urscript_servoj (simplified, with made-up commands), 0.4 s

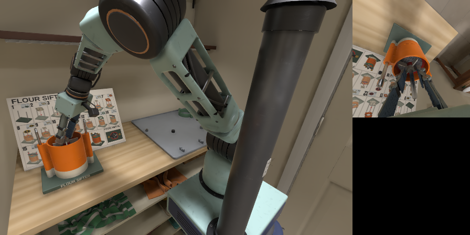R joints -89 41 -74 107 67 50 -57, 489 348 172, 32 30 -90, -70 72 0, 34. Torso joints 346. Base. Camera -167 374 499, 70 -59 -40, -63 -78 6
servoj([-1.5537, 0.7147, -1.2970, 1.8632, 1.1658, 0.8772, -0.9977])
rq_move(192)
set_torso([0.346])
set_base([0.000, 0.000, 0.0000])

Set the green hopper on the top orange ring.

servoj([-1.6138, 0.6586, -1.4509, 1.7515, 1.0219, 1.0361, -0.8500])
